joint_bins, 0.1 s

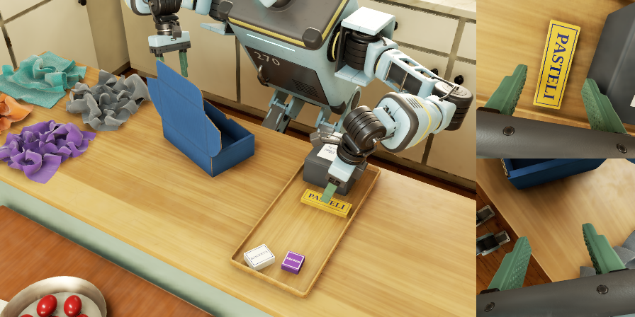R joints 145 58 -91 131 103 -76 0, 419 -174 119, 24 28 -93, 95 -28 16, 60. L joints 123 69 -78 91 104 -96 -56, 517 411 69, 3 -25 -97, -99 -15 1, 63. Torso joints 337. Base. Camera 1413 816 987, -60 -46 -65, -60 80 -1

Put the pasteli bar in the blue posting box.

128 128 128 128 128 128 128 139 128 128 128 128 128 128 128 147 128 128 128 128
